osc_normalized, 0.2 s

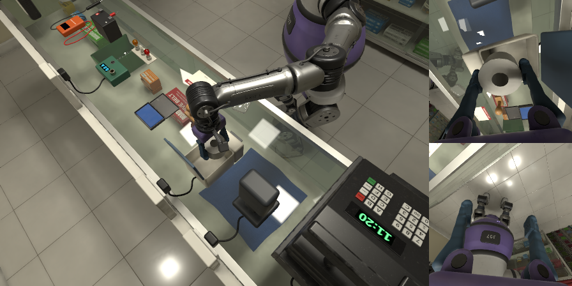R 445 15 247, 0 0 -100, 0 -100 0, 100. L 479 665 137, -7 4 -100, 71 70 -2, 69. Camera 423 1031 829, 7 -48 -88, -100 -3 -7

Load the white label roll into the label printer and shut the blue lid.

[0.000, -0.001, 0.000, 0.000, 0.000, 0.000, -1.00, 0.106, 0.032, -0.054, 0.003, 0.002, -0.003, -0.16]
